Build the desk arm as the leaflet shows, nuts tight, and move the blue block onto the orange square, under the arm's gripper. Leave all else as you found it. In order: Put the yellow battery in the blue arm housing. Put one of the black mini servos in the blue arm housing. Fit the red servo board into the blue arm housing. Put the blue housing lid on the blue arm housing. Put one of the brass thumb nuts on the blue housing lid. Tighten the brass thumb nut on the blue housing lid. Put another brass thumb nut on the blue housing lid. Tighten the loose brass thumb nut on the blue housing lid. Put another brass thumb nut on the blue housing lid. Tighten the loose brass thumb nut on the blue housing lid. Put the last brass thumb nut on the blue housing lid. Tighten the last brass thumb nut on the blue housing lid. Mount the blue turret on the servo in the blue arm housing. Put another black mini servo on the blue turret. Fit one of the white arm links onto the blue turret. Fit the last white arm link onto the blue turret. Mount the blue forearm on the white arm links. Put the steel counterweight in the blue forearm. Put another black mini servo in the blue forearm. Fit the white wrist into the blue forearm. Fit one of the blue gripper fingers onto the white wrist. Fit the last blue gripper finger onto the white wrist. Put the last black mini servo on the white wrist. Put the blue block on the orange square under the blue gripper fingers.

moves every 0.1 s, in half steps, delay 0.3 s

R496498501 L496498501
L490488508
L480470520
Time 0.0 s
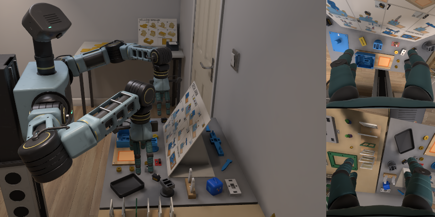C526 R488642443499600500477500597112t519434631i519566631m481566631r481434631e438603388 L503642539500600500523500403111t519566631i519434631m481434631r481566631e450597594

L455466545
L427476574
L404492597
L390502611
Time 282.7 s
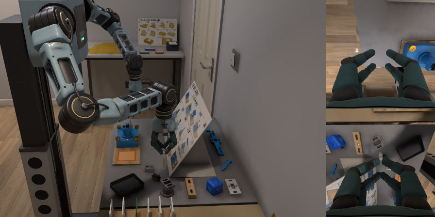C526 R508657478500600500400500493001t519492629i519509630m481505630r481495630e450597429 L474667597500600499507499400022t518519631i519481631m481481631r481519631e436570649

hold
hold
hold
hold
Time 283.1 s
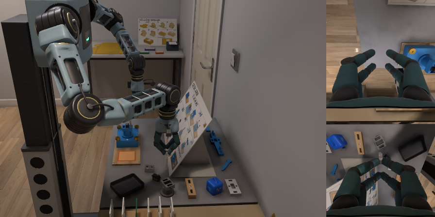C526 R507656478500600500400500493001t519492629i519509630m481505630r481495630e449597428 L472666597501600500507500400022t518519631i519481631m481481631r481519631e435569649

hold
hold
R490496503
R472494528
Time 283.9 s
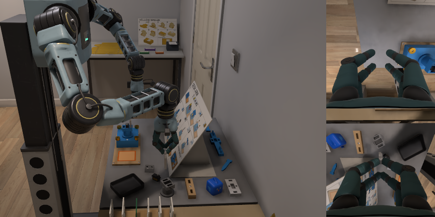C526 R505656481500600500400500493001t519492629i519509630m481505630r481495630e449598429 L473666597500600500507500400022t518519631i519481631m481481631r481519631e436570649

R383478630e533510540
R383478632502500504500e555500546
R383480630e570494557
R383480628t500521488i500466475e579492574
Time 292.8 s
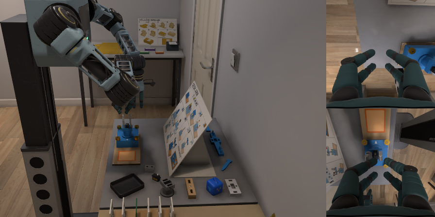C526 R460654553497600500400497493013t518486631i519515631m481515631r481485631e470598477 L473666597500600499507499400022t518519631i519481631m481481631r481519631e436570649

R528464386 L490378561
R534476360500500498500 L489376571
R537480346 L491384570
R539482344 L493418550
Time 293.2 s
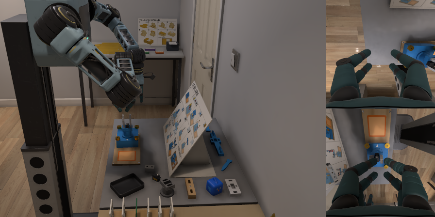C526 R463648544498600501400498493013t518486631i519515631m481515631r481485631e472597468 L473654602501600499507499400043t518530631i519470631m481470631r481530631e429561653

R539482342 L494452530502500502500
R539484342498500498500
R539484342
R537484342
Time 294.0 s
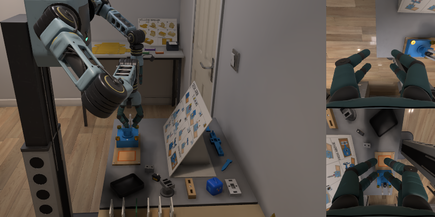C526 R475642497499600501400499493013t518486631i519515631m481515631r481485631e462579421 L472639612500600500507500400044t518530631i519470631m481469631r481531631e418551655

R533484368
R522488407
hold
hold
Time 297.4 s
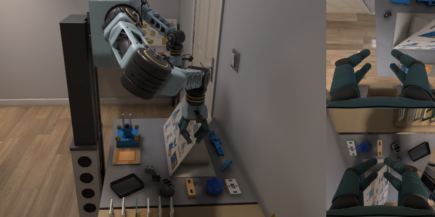C526 R531639470500600500400500493013t518486631i519515631m481515631r481485631e493561408 L520639615500600500507500400044t518530631i519470631m481469631r481531631e466551658

R500540500e500542500 L500542500e502542500
R498556500e500554500 L498558500e504554500
R496568500e502562502 L498568500e506560500
R498566500e502562502 L498566500e504562500
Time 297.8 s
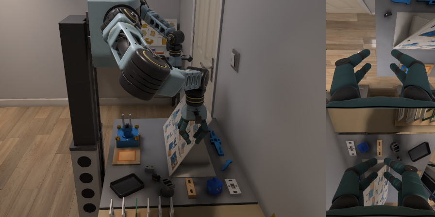C526 R531641470500600500400500493013t518486631i519515631m481515631r481485631e493563408 L520641615500600500507500400044t518530631i519470631m481469631r481531631e466554658

R498562500e502562500 L498560500e502560500
R500560498e500560500 L498558500e500560500
R498558498e500560500 L498558498e500560500
R498560498e500560500 L496560500e500560500
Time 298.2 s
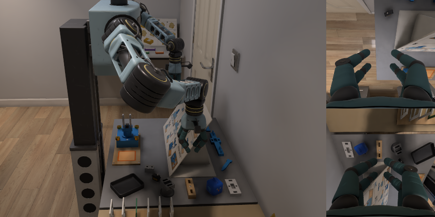C526 R531651470500600500400500493013t518486631i519515631m481515631r481485631e493573408 L520651615500600500507500400044t518530631i519470631m481469631r481531631e467563658

R498558500e500560500 L498558500e500560500
R498558500e500560500 L498558500e500560500
R498558500e500560500 L498556500e500560500
R498550500e500556500 L498550500e498558500
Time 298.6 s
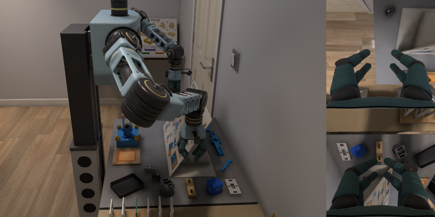C526 R531660470500600500400500493013t518486631i519515631m481515631r481485631e493582408 L520660615500600500507500400044t518530631i519470631m481469631r481531631e467573658

R498536500e498546498 L498536500e496546500
L498520500
R498508500
hold
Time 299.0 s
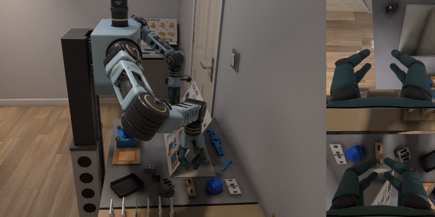C526 R531669470500600500400500493013t518486631i519515631m481515631r481485631e493591408 L520669615500600500507500400044t518530631i519470631m481469631r481531631e467582658

hold
hold
L498464498500486500500
L498424498500472500500
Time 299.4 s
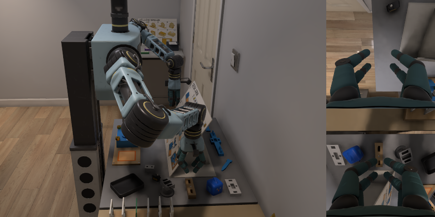C526 R531671470500600500400500493013t518486631i519515631m481515631r481485631e493592408 L520670615500600500507500400044t518530631i519470631m481469631r481531631e466583658

L498382498500458500500
L498358500500448500500
L502344498500442500500
L508342495500440502500
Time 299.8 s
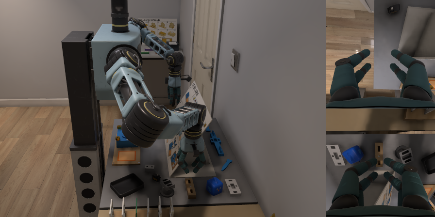C526 R531671470500600500400500493013t518486631i519515631m481515631r481485631e493592408 L520662615500600500518500402044t518530631i519470631m481469631r481531631e463580658

L520352471500440502500
L534368442500440502500
L552400409500438502500
L568432386500438502500
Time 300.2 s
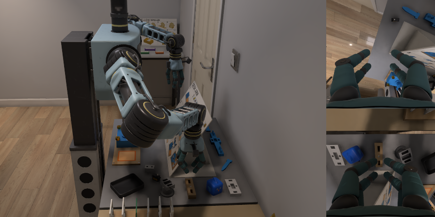C526 R531671470500600500400500493013t518486631i519515631m481515631r481485631e493593408 L522638614501600500547500412044t518530631i519470631m481469631r481531631e460577658

L579458371500438502500e689534456
L585472363500438500500e687526436
L585480361500438498500
L585484359500440498500
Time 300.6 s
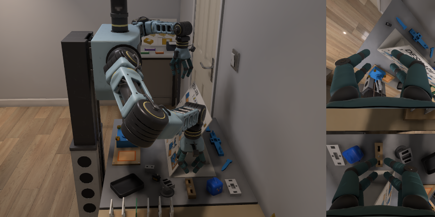C526 R531671470500600500400500493013t518486631i519515631m481515631r481485631e493593408 L531625599500600500573500432044t518530631i519470631m481469631r481531631e482582656

L585488359500440498500
L585492359500440498500e626484384
L585494359498438498500e608474379
L585498363498438498500
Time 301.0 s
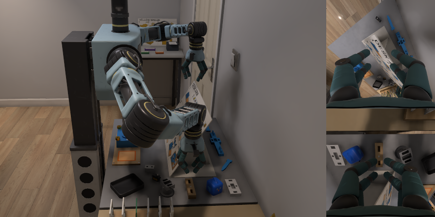C526 R531671470500600500400500493013t518486631i519515631m481515631r481485631e493592408 L545622578499600501591501459044t518530631i519470631m481469631r481531631e509584642

L581498371498442496500
L572500384500448496500
L550500417498464496500
L527500454498478496500
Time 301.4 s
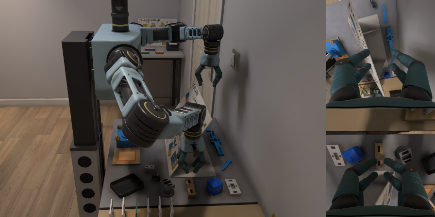C526 R531671470500600500400500493013t518486631i519515631m481515631r481485631e493592408 L557622559498600501599502487044t518530631i519470631m481469631r481531631e522581628

hold
hold
hold
hold
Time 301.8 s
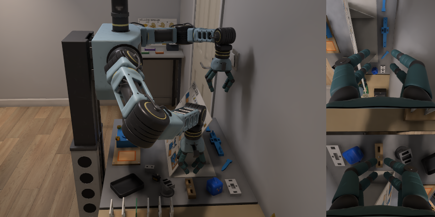C526 R531671470500600501400500493013t518486631i519515631m481515631r481485631e493592408 L565622546499600501600501506044t518530631i519470631m481469631r481531631e529580613

hold
hold
Re502502500 L498498502e500478500
L498498502e496444506
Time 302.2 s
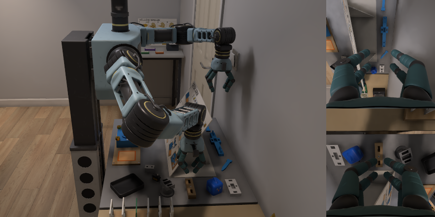C526 R531671470500600501400500493013t518486631i519515631m481515631r481485631e493592408 L565622546500600500600500507044t518530631i519470631m481469631r481531631e529580612

Le492406501
Le484382497
L498498502500500500500e479374485
Le474378474
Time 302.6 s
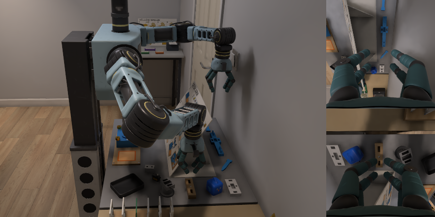C526 R531671470500600500400500493013t518486631i519515631m481515631r481485631e493592408 L565622545500600500600500507044t518530631i519470631m481469631r481531631e529574613

Le468380462
Le463386449
Le458392439
L500496506e458406435
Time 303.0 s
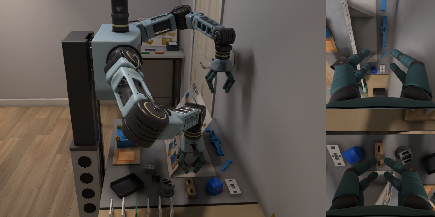C526 R531671470500600500400500493013t518486631i519515631m481515631r481485631e493592408 L565622545500600500600500506044t518530631i519470631m481469631r481531631e526554610

Le469436450
hold
hold
hold
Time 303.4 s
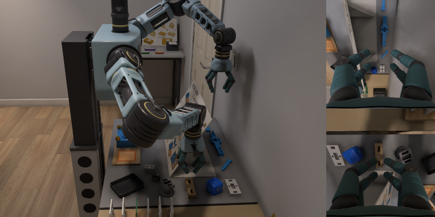C526 R531671470500600500400500493013t518486631i519515631m481515631r481485631e493592408 L565622545500600500600500506044t518530631i519470631m481469631r481531631e519539601

hold
hold
L498504502
L500538502e520530505
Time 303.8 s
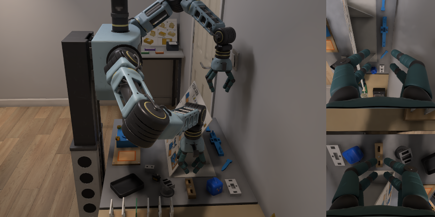C526 R531671470500600500400500493013t518486631i519515631m481515631r481485631e493592408 L565622546500600500600500507044t518530631i519470631m481469631r481531631e518537599

L504578502e534552504
L508622505e550582507
L512650505e556606506
L512668505e556622502
L512674503e548630497
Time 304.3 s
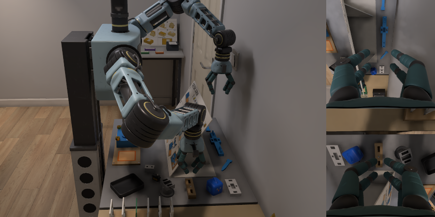C526 R531671470500600501400500493013t518486631i519515631m481515631r481485631e493592408 L566626546500600500600500507044t518530631i519470631m481469631r481531631e520540600

L510676503e538638497
L510676503498500498500e529640488
Re502500500 L510670505e517642487
L508654505e507628480
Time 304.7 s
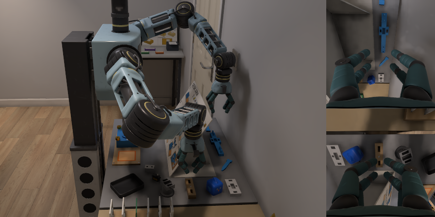C526 R531671470500600500400500493013t518486631i519515631m481515631r481485631e493592408 L568654546499600501600501507044t518530631i519470631m481469631r481531631e531563599

L504610504
hold
hold
hold
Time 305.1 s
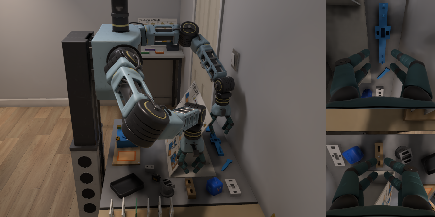C526 R531671470500600501400500493013t518486631i519515631m481515631r481485631e493592408 L570679546499600500600501507044t518530631i519470631m481469631r481531631e533583597

hold
hold
hold
hold
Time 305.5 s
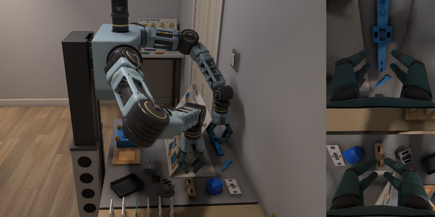C526 R531671470500600501400500493013t518486631i519515631m481515631r481485631e493592408 L570684546500600500600500507044t518530631i519470631m481469631r481531631e533585596

hold
L500498504
hold
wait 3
L500524502t500495500i500505500m500505500r500495500
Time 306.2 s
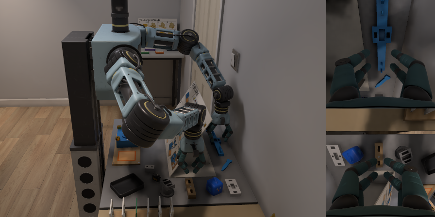C526 R531671470500600501400500493013t518486631i519515631m481515631r481485631e493592408 L571684547500600500600500507044t518530631i519470631m481469631r481531631e533585596

L502550502
L502564502t500495500i500505500m500505500r500494500e493558482
L500560500t500495500i500505500m500505500r500494500e491560485
L498542502t500495500i500505500m500505500r500494500e492546493
Lt500495500i500505500m500505500r500494500
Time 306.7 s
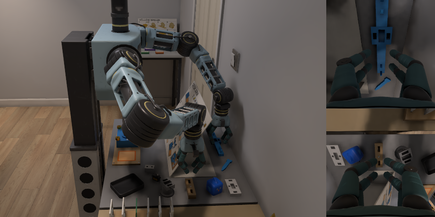C526 R531671470500600500400500493013t518486631i519515631m481515631r481485631e493592408 L571690547500600500600500507035t518526631i519474631m481473631r481526631e532589595

L498508502t500495500i500505500m500505500r500494500
Lt500495500i500505500m500505500r500494500
Lt500495500i500505500m500505500r500494500
Lt500499500i500501500m500501500r500498500
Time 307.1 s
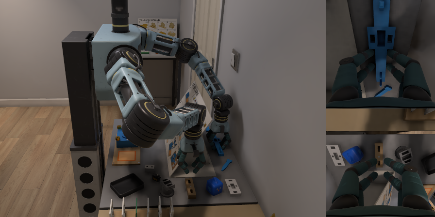C526 R531671470500600501400500493013t518486631i519515631m481515631r481485631e493592408 L571695547500600500600500507024t518520631i519479631m481479631r481520631e531595594

Lt500491496i500516494m500515494r500484493
Lt500481491i500530485m500529486r500471485
Lt500475486i500538476m500538477r500463476
Lt500476488
Li500537477r500465478
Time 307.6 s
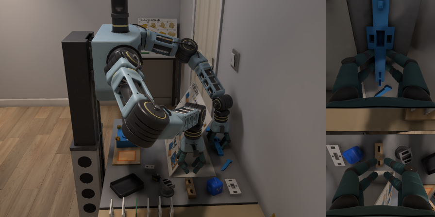C526 R531671470500600501400500493013t518486631i519515631m481515631r481485631e493592408 L571695547500600500600500507018t518516630i519482631m481482631r481516631e531595594

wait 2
L496460502
L494418502
L488372501
L484346501
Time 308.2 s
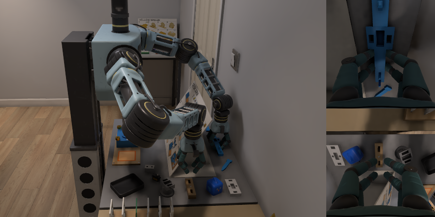C526 R531671470500600501400500493013t518486631i519515631m481515631r481485631e493592408 L571695546500600500600500507017t518515630i519482631m481482631r481515630e531594594

L480332501
L478326501
L478326501
L478324499
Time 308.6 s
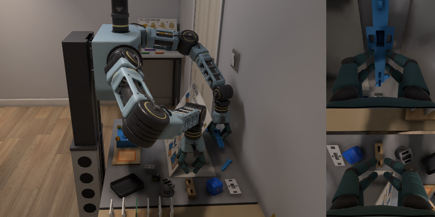C526 R531671470500600501400500493013t518486631i519515631m481515631r481485631e493592408 L570677546501600500600499507017t518515630i519482631m481482631r481515630e532580602

L480324501e476410525
L480326501
L480334501
L480350501
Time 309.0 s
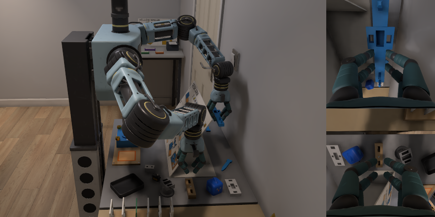C526 R531671470500600501400500493013t518486631i519515631m481515631r481485631e493592408 L567650546501600500600499507017t518515630i519482631m481482631r481515630e529565608

L484392501
hold
hold
hold
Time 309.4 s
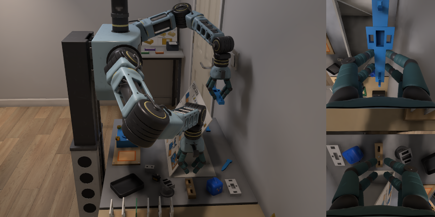C526 R531671470500600501400500493013t518486631i519515631m481515631r481485631e493592408 L565625546501600499600499507017t518515630i519482631m481482631r481515630e525554611

hold
hold
B499500500
Lt500478489r500465479 B492500500
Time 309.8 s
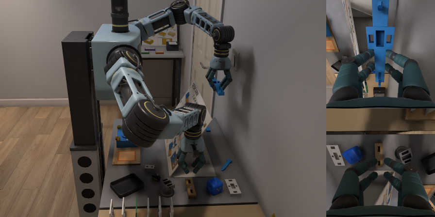C526 R531671470500600501400500493013t518486631i519515631m481515631r481485631e493592408 L564620546500600500600500507017t518515630i519482631m481482631r481515630e524553611

B479500500
L492496501 B464501500
B451501500
B442501499
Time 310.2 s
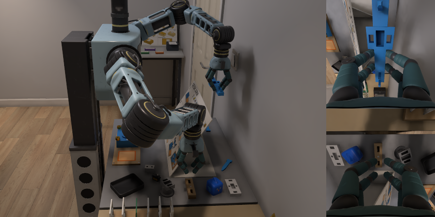C526 R530671470500600500400500493013t518486631i519515631m481515631r481485631e492592407 L563621546500600500600501507017t518515630i519482631m481482631r481515630e523553611

B438501499
B438501500
B442501500
B450501500
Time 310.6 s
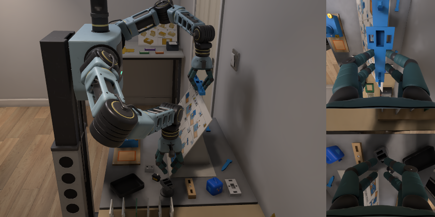C526 R504671468500600501400500493013t518486631i519515631m481515631r481485631e467592406 L537620544500600500600500506017t518515630i519482631m481482631r481515630e499552610

B463501500
B478500500
hold
hold
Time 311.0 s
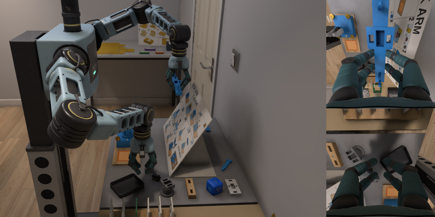C526 R484671467500600501400500493013t518486631i519515631m481515631r481485631e447592405 L517620543500600500600500506017t518515630i519482631m481482631r481515630e478553608

hold
hold
hold
hold
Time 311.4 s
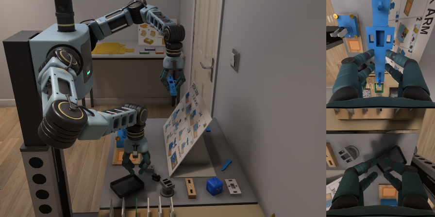C526 R483671467500600501400500493013t518486631i519515631m481515631r481485631e445592405 L517621543500600500600500506017t518515630i519482631m481482631r481515630e476553608

hold
hold
hold
hold
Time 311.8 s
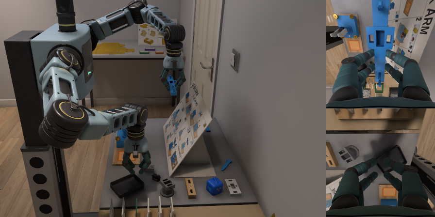C526 R482671467500600501400500493013t518486631i519515631m481515631r481485631e444592405 L515620543500600500600500506017t518515630i519482631m481482631r481515630e476553608

hold
hold
L466518498
L434538494
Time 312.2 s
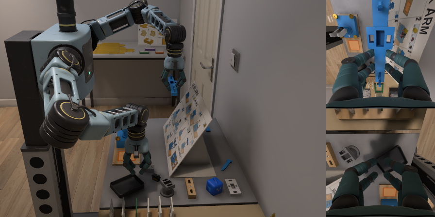C526 R482671467500600501400500493013t518486631i519515631m481515631r481485631e444592405 L516620543500600500600500506017t518515630i519482631m481482631r481515630e476553608

L399562487
L375576486
L361584483500500502500t500479490i500538476m500537476
L355588483
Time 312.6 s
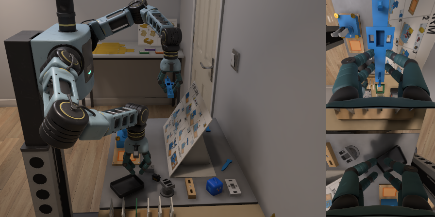C526 R482671467500600501400500493013t518486631i519515631m481515631r481485631e444592405 L509625542500600500600500506017t518515630i519482631m481482631r481515630e476553610

L355590483
L357588481e519514461
L363584483e521514449
L375574486e522518445
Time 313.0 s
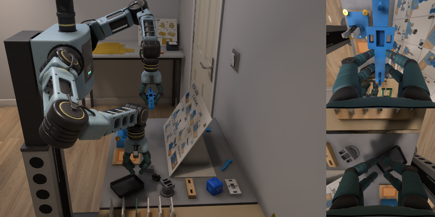C526 R482671467500600501400500493013t518486631i519515631m481515631r481485631e444592405 L487638539500600500600500507017t518516630i519482631m481482630r481515630e477555609

L410552490e515512455
L446528497
hold
L492502501498498502500
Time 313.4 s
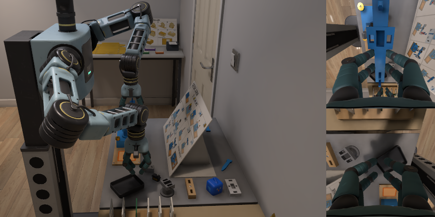C526 R482671467500600501400500493013t518486631i519515631m481515631r481485631e445592405 L468651536500600500600500507017t518516630i519482631m481482630r481516630e480557601

hold
L498500502
hold
hold
